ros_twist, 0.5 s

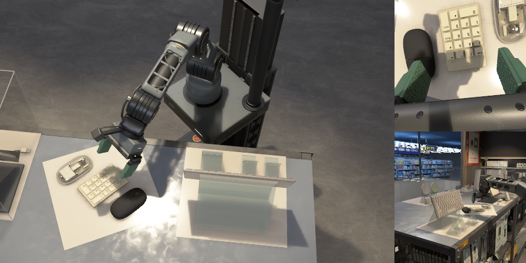R 598 239 88, 59 3 -81, 5 -100 0, 94. Camera 886 878 1251, -38 -41 -83, -77 64 3

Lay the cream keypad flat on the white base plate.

twist: {linear: {x: -0.036, y: -0.001, z: 0.032}, angular: {x: 0.00, y: 0.00, z: 0.00}}
gripper: {position: 0.094}
